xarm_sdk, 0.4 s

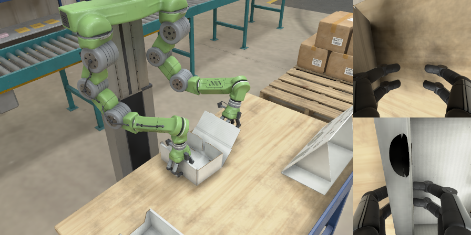R 397 -75 825, 0 0 -100, 0 100 0, 4, tips 18 -13 130, 18 7 130, -18 7 130, -18 -13 130. L 383 231 862, 0 -36 -93, -1 93 -36, 45, tips 18 30 130, 18 -30 131, -18 -30 131, -18 30 130. Base. Camera 1193 -727 1839, -64 52 -57, 66 75 -5
right.set_servo_cartesian([397.5, -75.2, 825.4, 179.9, 0.0, 179.9])
right.set_gripper_position(28)
right.move_thumb(17.9, -13.1, 130.3)
right.move_index(18.4, 7.0, 129.8)
right.move_middle(-18.4, 7.3, 129.8)
right.move_ring(-18.4, -13.1, 130.3)
left.set_servo_cartesian([383.3, 231.2, 861.9, -159.1, -0.2, -179.5])
left.set_gripper_position(301)
left.move_thumb(18.2, 30.4, 130.3)
left.move_index(18.4, -30.2, 130.8)
left.move_middle(-18.4, -30.5, 130.6)
left.move_ring(-18.4, 30.4, 130.5)
base.move(0.0, 0.0, 0.0)

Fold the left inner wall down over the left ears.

right.set_servo_cartesian([397.1, -75.1, 823.0, 179.8, -0.1, 179.8])
right.set_gripper_position(0)
right.move_thumb(18.7, 1.9, 119.7)
right.move_index(18.4, -13.1, 116.8)
right.move_middle(-17.4, -14.7, 111.9)
right.move_ring(-17.4, 11.9, 111.3)
left.set_servo_cartesian([384.1, 157.1, 901.7, -159.0, -0.2, -179.5])
left.set_gripper_position(298)
left.move_thumb(18.2, 30.3, 130.3)
left.move_index(18.4, -30.2, 130.9)
left.move_middle(-18.4, -30.0, 130.6)
left.move_ring(-18.4, 30.4, 130.1)
base.move(-0.2, 0.1, 0.0)
